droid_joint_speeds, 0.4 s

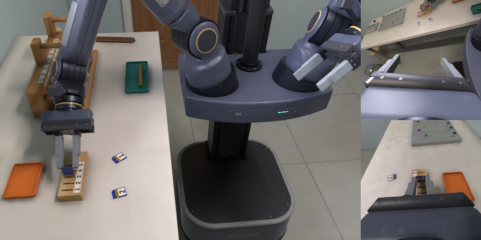R joints 63 20 0 112 89 43 35, 404 -531 854, 84 0 -53, 1 -100 1, 23. L joints -19 -3 -3 130 46 36 57, 340 20 1008, 26 -76 -59, -91 1 -41, 110. Torso joints 429. Camera 938 -331 1437, -75 8 -66, 9 100 1

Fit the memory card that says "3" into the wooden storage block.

[0.01, 0.03, 0.00, 0.00, 0.03, 0.00, -0.05, 0.88, 0.00, 0.00, 0.00, 0.00, 0.00, 0.00, 0.00, 0.00, 0.000]
